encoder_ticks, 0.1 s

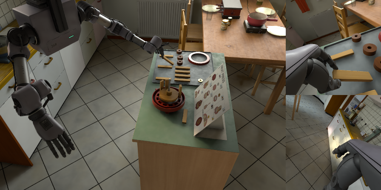R joints 41 28 99 29 -102 4, 592 -425 1182, 0 0 -100, 100 0 0, 96, tips 15 -12 123, 26 105 124, 5 106 125, -16 106 122, -40 102 103. L joints -11 50 81 15 -85 135, 302 712 882, 21 13 -97, 64 -77 4, 12, tips 14 -26 125, 22 -63 127, 5 -44 71, -11 -40 63, -27 -38 57. Torso joints 784. Base. Camera 1206 -638 1929, -47 57 -67, 78 62 -3
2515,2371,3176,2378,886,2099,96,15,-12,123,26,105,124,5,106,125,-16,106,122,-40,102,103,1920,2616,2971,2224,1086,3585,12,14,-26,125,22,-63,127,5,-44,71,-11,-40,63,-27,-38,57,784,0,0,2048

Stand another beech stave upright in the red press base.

2515,2371,3176,2378,886,2098,96,15,-12,123,26,105,124,5,106,125,-16,106,122,-40,102,103,2038,2606,2893,2203,1065,3501,0,15,-31,124,22,-57,125,5,-44,72,-11,-40,64,-27,-38,57,784,0,0,2048
